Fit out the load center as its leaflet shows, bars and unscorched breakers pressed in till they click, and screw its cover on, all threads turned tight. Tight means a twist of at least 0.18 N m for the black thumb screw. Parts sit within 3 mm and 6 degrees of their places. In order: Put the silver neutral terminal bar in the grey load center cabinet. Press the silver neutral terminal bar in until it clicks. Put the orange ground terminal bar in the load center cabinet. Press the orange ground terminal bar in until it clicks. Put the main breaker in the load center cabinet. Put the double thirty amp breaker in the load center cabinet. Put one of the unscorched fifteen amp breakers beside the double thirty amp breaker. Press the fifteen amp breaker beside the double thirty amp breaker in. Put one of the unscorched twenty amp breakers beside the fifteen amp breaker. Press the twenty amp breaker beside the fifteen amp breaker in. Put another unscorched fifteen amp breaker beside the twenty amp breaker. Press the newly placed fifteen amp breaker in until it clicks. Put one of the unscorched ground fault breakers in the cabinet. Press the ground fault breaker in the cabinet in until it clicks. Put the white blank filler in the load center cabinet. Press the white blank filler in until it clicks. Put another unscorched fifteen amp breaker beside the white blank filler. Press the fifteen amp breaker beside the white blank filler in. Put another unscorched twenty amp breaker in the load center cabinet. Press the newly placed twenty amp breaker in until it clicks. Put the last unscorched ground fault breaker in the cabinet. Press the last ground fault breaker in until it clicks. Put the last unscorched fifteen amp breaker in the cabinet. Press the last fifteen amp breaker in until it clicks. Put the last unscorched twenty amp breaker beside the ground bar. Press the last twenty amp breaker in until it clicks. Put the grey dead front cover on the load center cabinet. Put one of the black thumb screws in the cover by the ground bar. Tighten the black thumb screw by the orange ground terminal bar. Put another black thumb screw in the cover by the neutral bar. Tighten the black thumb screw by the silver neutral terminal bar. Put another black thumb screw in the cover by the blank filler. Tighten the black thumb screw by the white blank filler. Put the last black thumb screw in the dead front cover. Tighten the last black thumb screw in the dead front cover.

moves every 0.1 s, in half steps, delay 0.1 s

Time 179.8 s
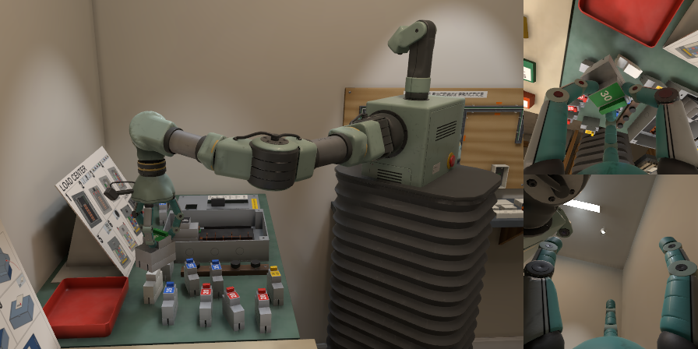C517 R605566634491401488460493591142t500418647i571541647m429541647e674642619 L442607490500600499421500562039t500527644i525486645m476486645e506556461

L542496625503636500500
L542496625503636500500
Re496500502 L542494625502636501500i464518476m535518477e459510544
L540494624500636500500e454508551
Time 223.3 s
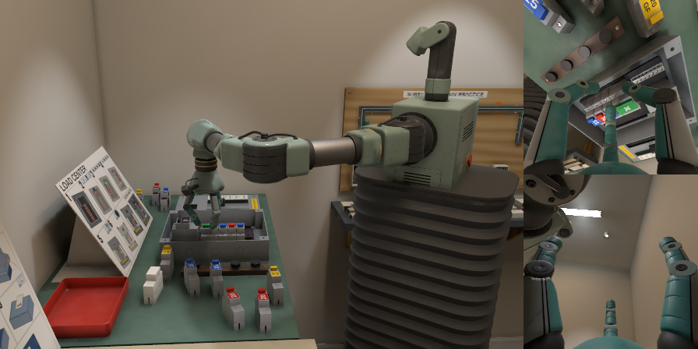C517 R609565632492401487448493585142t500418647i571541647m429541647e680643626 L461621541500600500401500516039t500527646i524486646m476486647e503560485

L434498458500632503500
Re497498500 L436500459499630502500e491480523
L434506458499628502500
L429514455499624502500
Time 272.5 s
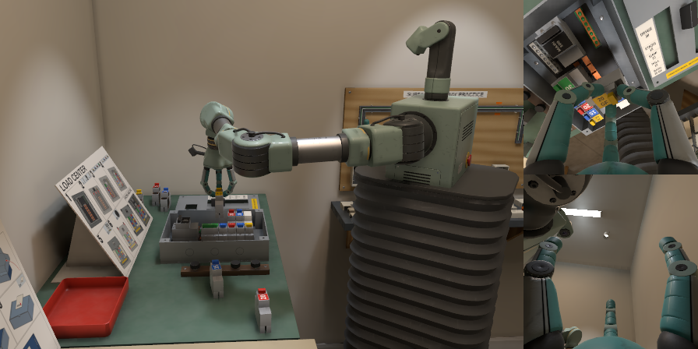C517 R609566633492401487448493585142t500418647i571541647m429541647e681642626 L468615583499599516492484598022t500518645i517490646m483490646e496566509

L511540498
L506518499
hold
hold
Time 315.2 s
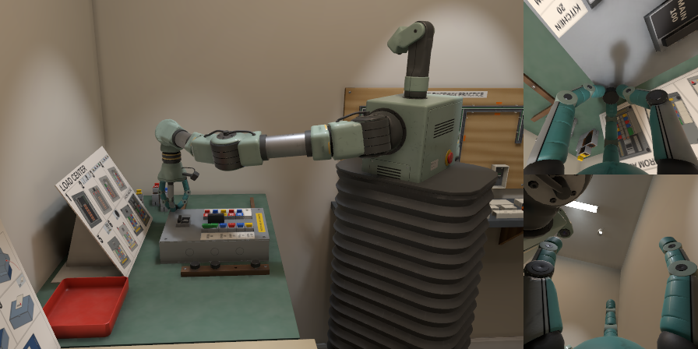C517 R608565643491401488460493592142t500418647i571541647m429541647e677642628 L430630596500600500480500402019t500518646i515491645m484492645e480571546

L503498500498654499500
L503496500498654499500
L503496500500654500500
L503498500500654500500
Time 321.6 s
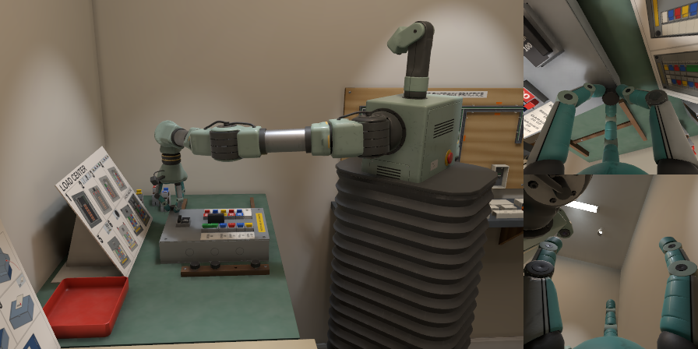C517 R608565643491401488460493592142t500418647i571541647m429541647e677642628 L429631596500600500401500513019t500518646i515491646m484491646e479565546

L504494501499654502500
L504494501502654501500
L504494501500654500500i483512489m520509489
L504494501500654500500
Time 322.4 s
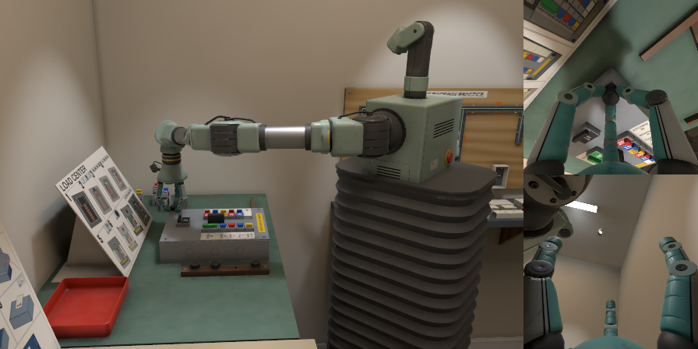C517 R608565643491401488460493592142t500418647i571541647m429541647e677642628 L429631596500600500535500594019t500518646i515491646m485491646e479562547

L503494500502654501500
L504494498502646501500t500489495i487509492m515508492
L504494498500610500500t500496499i495503498m505503498
L503494500499558502500t500501500i501500500m499499500
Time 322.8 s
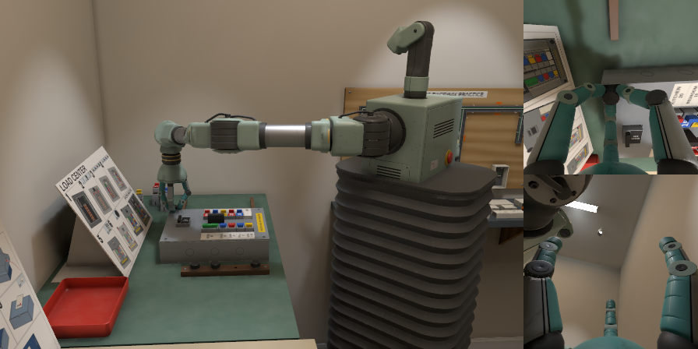C517 R608565643491401488460493592142t500418647i571541647m429541647e677642628 L430631596500600501590500544020t500518646i515491646m484491646e479561547

L503494500500480500500t500502500i502499500m498499500
L503494500500414500500t500503499i503499499m498498499
L504496498500370500500t500503500i503498500m498498500
L506498499500352500500t500502500
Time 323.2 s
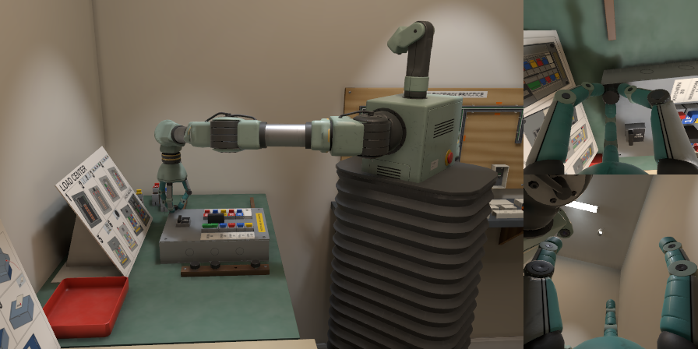C517 R608565643491401488460493592142t500418647i571541647m429541647e677642628 L429631596500600500577500564027t500522646i518490646m481489646e479561547

L503498500500348500500t500502500i502499500m498499500
L503498500500346500500i502499500
L503496500500346500500m499500500
L506498499500346500500t500501500e502518501
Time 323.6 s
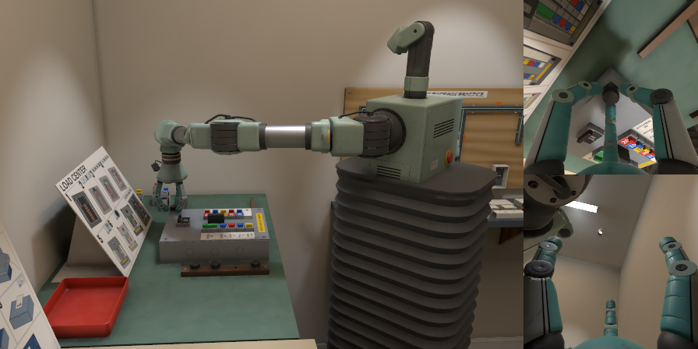C517 R608566643491401488460493592142t500418647i571541647m429541647e677642628 L429631596500600500510500600031t500523646i520488646m480488646e479562547

L504496498500346500500
L504498498500346500500m499500500
L503496500500346500500
L503498500500346500500
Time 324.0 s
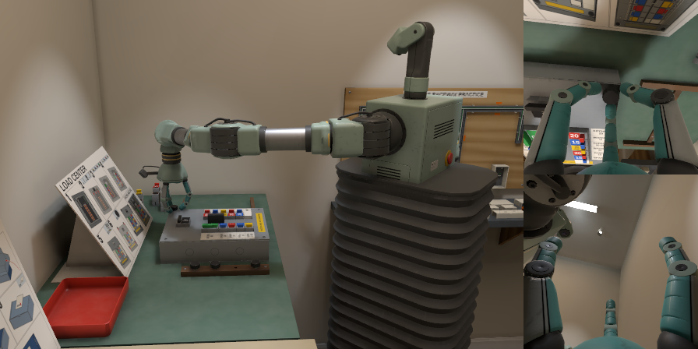C517 R608566643491401488460493592142t500418647i571541647m429541647e677643628 L430631596500600500428500569032t500524646i521488646m479488646e479564546

L503496500500346500500
L504496501500348500500
L504496501500348500500
L503498500500348500500
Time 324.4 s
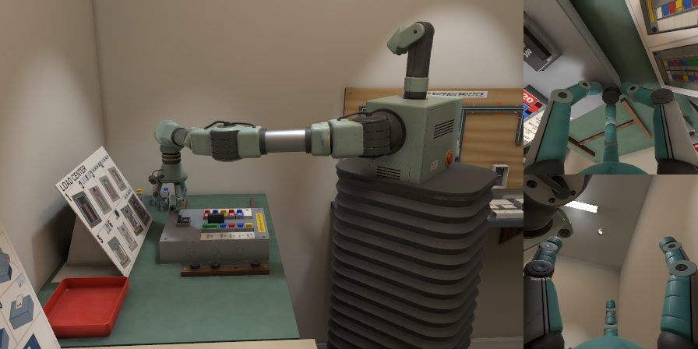C517 R608565643491401488460493592142t500418647i571541647m429541647e677643628 L430631596500600500403500476032t500524646i521488646m479488646e479566546

L503496500500346500500
L503496500500346500500
L503496500500346500500
L504498501500346500500
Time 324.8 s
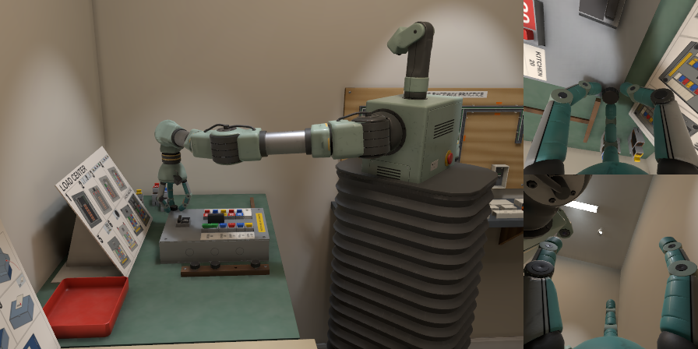C517 R608566643491401488460493592142t500418647i571541647m429541647e677643628 L430631596500600500448500414032t500524646i521488646m479488646e479568546

L503496500500346500500e506526509
L504498498500346500500
L504498498500346500500
L504498498500354500500t500497500i497501500m503501500
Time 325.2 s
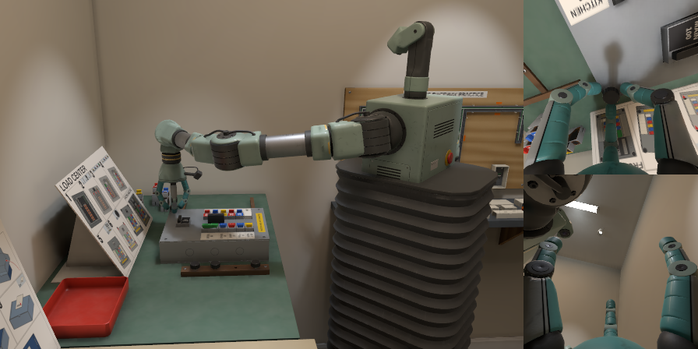C517 R608565643491401488460492592142t500418647i571541647m429541647e677642628 L430631596500600500545500411032t500524646i521488646m479488646e480572547

L503496500500392500500t500496500i497502500m504502500
L503496500502434501500t500496500i497502500
Lt500496500i497502500m504502500
Lt500496500i496502500m504502500
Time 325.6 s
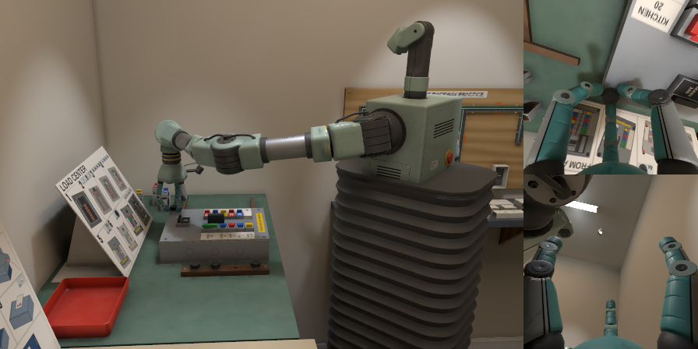C517 R608566643491401488460493592142t500418647i571541647m429541647e677642628 L430631596500600500582500443024t500520646i518490646m482490646e480574547

L503496500500498500500t500501500m499500500
Lt500498499i497501499m503502499
L503498500t500492496i491505495m511506495
Lt500487495i486508492m515509492
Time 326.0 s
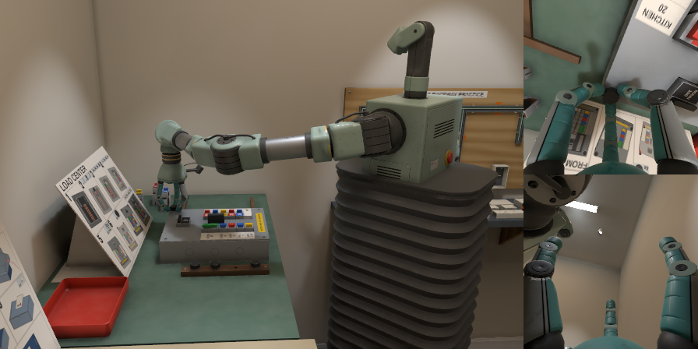C517 R608566643491401488460493592142t500418647i571541647m429541647e677642628 L430631596500600500583500444022t500519646i516491646m483490647e480574547

hold
L503496500500508500500t500487494i485509491m516510491
L503496500500548500500t500481490i477513485m523514485
L503496500500596500500m524515484
L503496500499634502500t500481490i477514485
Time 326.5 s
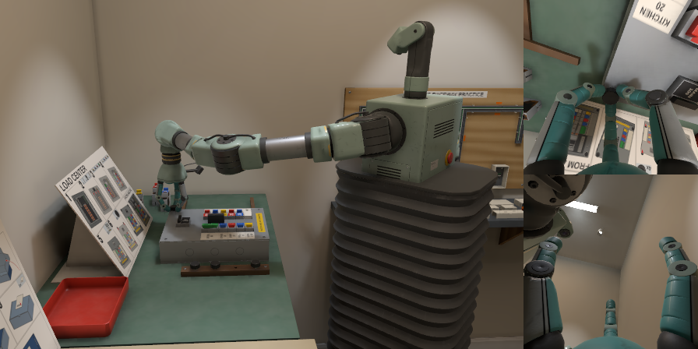C517 R608566643491401488460493592142t500418647i571541647m429541647e677642628 L430631596500600500574500433019t500517646i515491645m484491646e480573547

L503496500500648503500i478514485
L503496500500652500500t500478488i475516482m528515481
L503496500500654500500t500475486i472517479m531517477
L503496500500654500500t500473483i469519475m533518473
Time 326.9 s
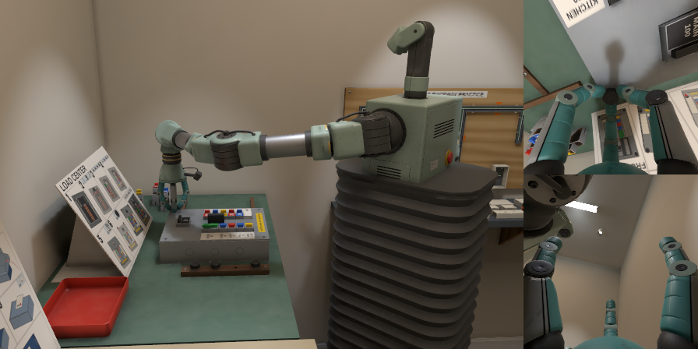C517 R608565643491401488460493592142t500418647i571541647m429541647e677642628 L430631596500600500509500400019t500517646i514491645m484491646e480571546

L503494500502654501500
L503494500500654500500
L503494500499654502500t500474484
L504494501499654502500
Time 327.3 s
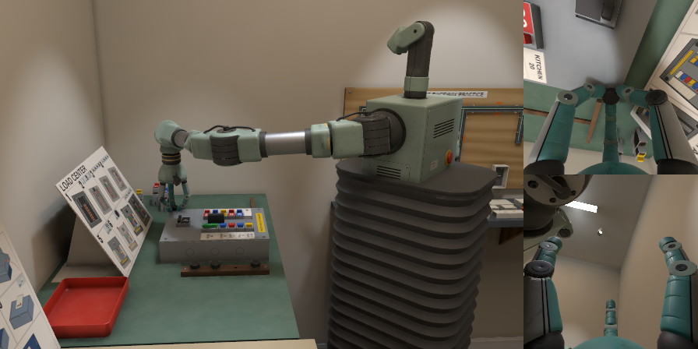C517 R607566643491401488460493592142t500418647i571541647m429541647e677642628 L430631596500600500428500431018t500517645i514491645m485491646e479568546

L504494501502654501500
L504494501500654500500
L504494501500652500500
L504494501499652502500
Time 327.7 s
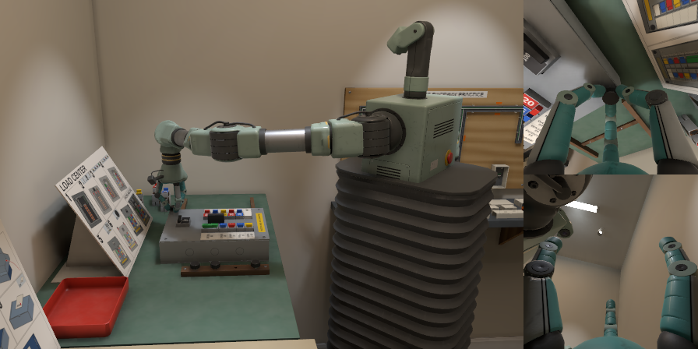C517 R607565643491401488460493592142t500418647i571541647m429541647e677642628 L429631596500600500403500524018t500517645i514491645m485491646e479565546

L504494501500654500500
L504494501500654500500
L504494501500654500500
L504494501502654501500
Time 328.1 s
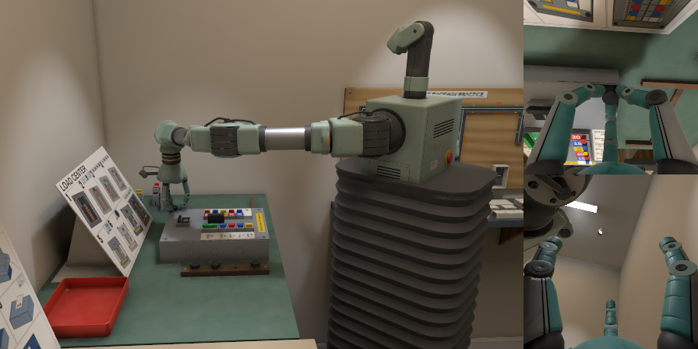C517 R607565643491401488460493592142t500418647i571541647m429541647e677642628 L429631596500600500448500586018t500517645i514491645m485491646e479563547

L504494498502654501500
L504494498502654501500i470520475
L504494498499654502500
L504494498499654502500
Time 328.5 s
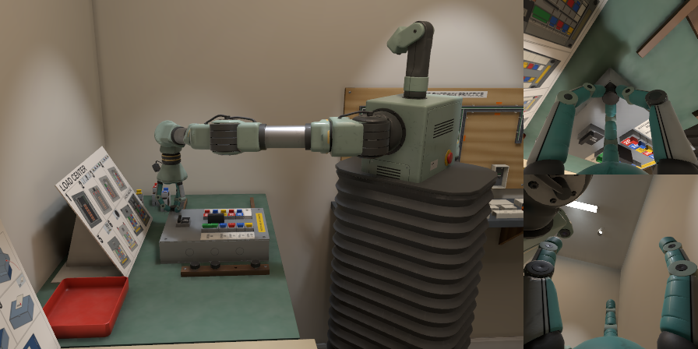C517 R607565643491401488460493592142t500418647i571541647m429541647e677642628 L429631596500600501535499594018t500517645i514491645m485491646e479562546

L503494500499646502500t500480489i476516483m526515482
L503494500500610500500t500493497i491506496m510505496
L503494500500558500500t500501500i500499500m499500500
L503494500500480500500t500502500i502499500m499499500
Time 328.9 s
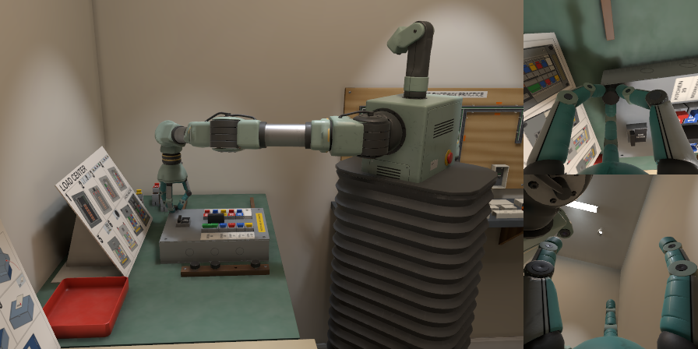C517 R608565643491401488460493592142t500418647i571541647m429541647e677642628 L429631596500600500594500533020t500518646i515491646m484491646e479560547

L503496500500412500500t500502499i502499499m498498499
L504496498500370500500t500502499i502499499m498499499
L504498498500352500500e502520501
L504498498500348500500t500501500i502499500m498499500
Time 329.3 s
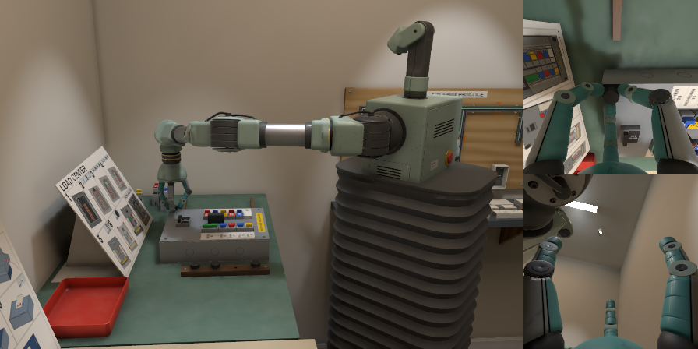C517 R608566643491401488460493592142t500418647i571541647m429541647e677643628 L429631596500600500569500572026t500521645i518490645m481489646e479561547

L503498500500346500500t500502501i502499501
L503496500500346500500t500502501i502499501m499499501
L504496501500346500500t500502501i502499501m499499501
L504496501500348500500
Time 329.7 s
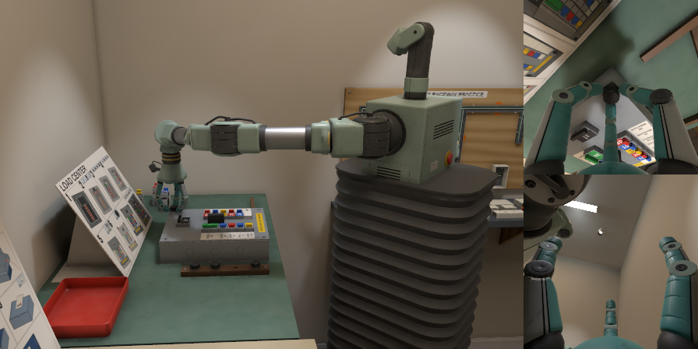C517 R608565643491401488460493592142t500418647i571541647m429541647e677643628 L429631596500600500487500599030t500523646i520488646m480488646e479563546

L503496500500348500500
L503496500500346500500t500501500
L503498500500346500500
L503498500500346500500
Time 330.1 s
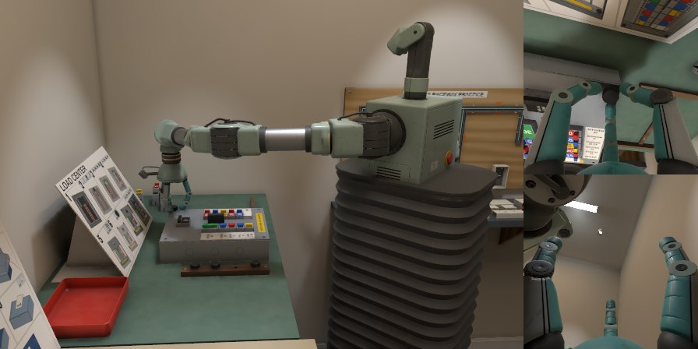C517 R608565643491401488460493592142t500418647i571541647m429541647e677643628 L429631596500600500421500561032t500524646i521488646m479488647e479564546

L504496498500346500500
L504496498500346500500
L503496500500346500500
L503498500500346500500
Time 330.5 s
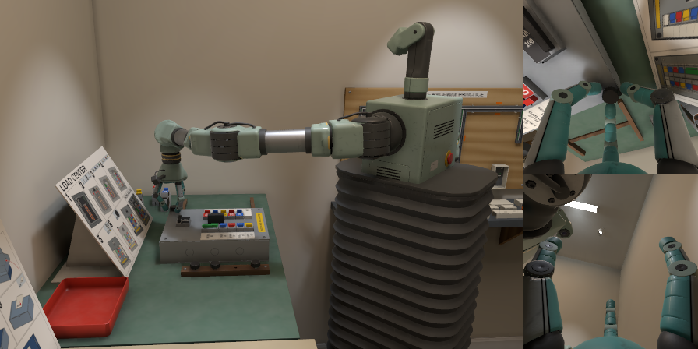C517 R608566643491401488460493592142t500418647i571541647m429541647e677643628 L429631596500600500403500476032t500525646i521488646m479488647e479566546

L503496500500348500500
L504498501500348500500
L504496501500346500500
L503496500500346500500
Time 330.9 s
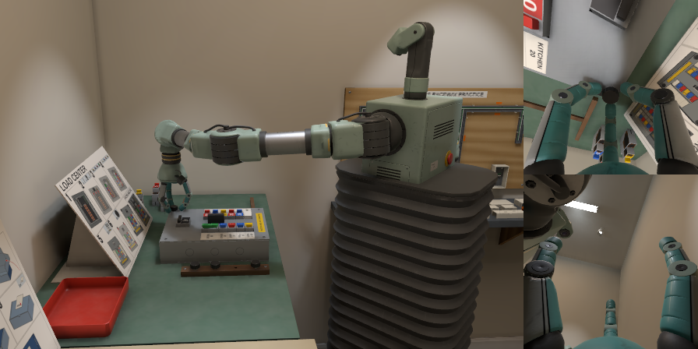C517 R608566643491401488460493592142t500418647i571541647m429541647e677643628 L429631596500600500468500405032t500525646i521488646m479488647e479569546

L503496500500346500500
L504498498500348500500e505522506
L503498500500354500500t500496500i497502500m504502500
L503498500500390500500t500495500i496502500m504503500
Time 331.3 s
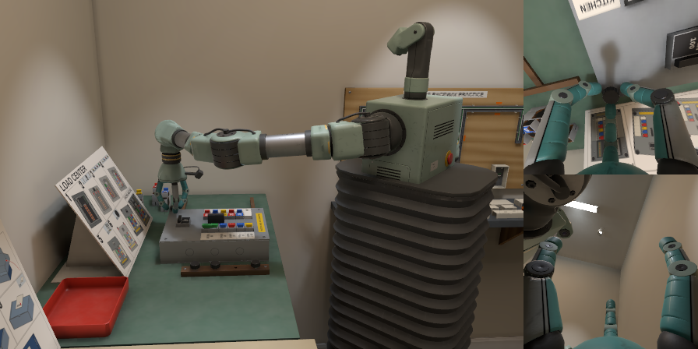C517 R608565643491401488460492592142t500418647i571541647m429541647e677643628 L430631596500600500554500416032t500524646i521488646m479488647e480572547

L503496500500442500500i496502500m504503500
L504496498500520500500t500495500i496502500m505503500
L504496498502588501500t500501500i496502500
L503496500502630501500t500496498i494504497m507504496
